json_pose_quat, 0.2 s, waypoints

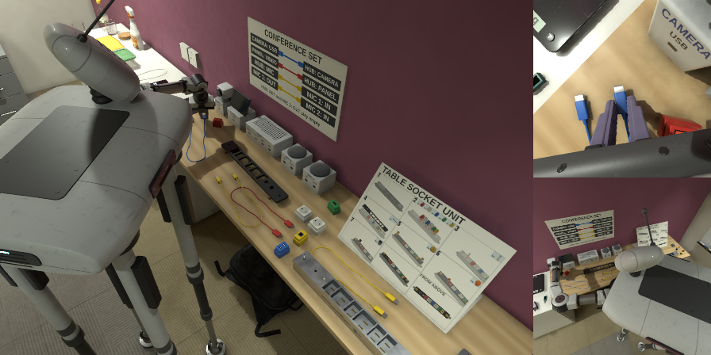R 873 14 31, 32 9 -94, 26 -97 -1, 15. Base. Camera -548 -526 1007, 72 12 -68, 16 -99 0
{"arm": {"position": [0.873, 0.014, 0.031], "rotation": [0.025, -0.977, -0.127, -0.168], "gripper": 0.015}, "base": [0.000, 0.000, 0.000]}

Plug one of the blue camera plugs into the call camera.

{"arm": {"position": [0.874, 0.013, 0.046], "rotation": [0.020, -0.981, -0.097, -0.169], "gripper": 0.000}}
